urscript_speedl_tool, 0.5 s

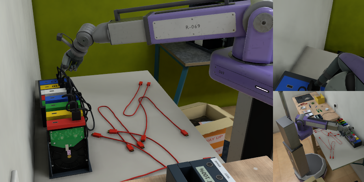R -300 498 1185, -44 87 -25, -22 16 96, 0, tips 14 39 122, 17 56 121, 7 32 70, -8 28 65, -17 31 56. Base. Camera 604, 1 43 90, 100 -2 0

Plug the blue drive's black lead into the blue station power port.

speedl(in_tool([0.001, 0.000, 0.004, 0.00, 0.00, 0.00]), a=5)
rq_move(255)
set_thumb([0.000, 0.000, 0.000])
set_index([0.000, 0.000, 0.000])
set_middle([0.000, 0.000, 0.000])
set_ring([0.000, 0.000, 0.000])
set_little([0.000, 0.000, 0.000])
set_base([0.000, 0.000, 0.000])
